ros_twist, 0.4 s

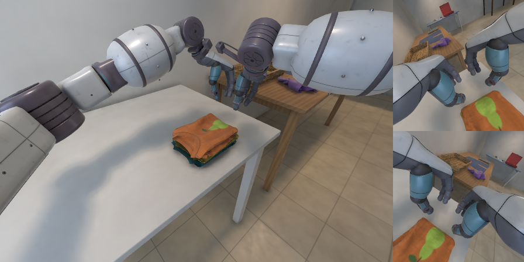R 849 -91 959, 11 18 -98, 86 -51 0, 37, tips 21 30 153, 30 87 155, 6 87 155. L 907 -28 963, -15 -14 -98, -66 76 -1, 37, tips 21 -29 153, 30 -87 155, 6 -87 155. Base. Head 6 36. Camera 266 10 1240, 81 9 -59, 11 -99 0

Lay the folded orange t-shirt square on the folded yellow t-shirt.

right_twist: {linear: {x: 0.000, y: -0.002, z: 0.006}, angular: {x: 0.00, y: 0.00, z: 0.00}}
right_gripper: {position: 0.040}
right_thumb: {thumb_x: -0.001, thumb_y: -0.005, thumb_z: 0.000}
right_index: {index_x: 0.000, index_y: 0.002, index_z: 0.000}
right_middle: {middle_x: 0.000, middle_y: 0.004, middle_z: 0.000}
left_twist: {linear: {x: 0.000, y: 0.003, z: 0.008}, angular: {x: 0.00, y: 0.00, z: 0.00}}
left_gripper: {position: 0.039}
left_thumb: {thumb_x: 0.000, thumb_y: 0.003, thumb_z: 0.000}
left_index: {index_x: 0.000, index_y: -0.004, index_z: 0.000}
left_middle: {middle_x: 0.000, middle_y: -0.002, middle_z: 0.000}
cmd_vel: {linear: {x: 0.000, y: 0.000}, angular: {z: 0.000}}
head: {pan: 0.00, tilt: 0.00}
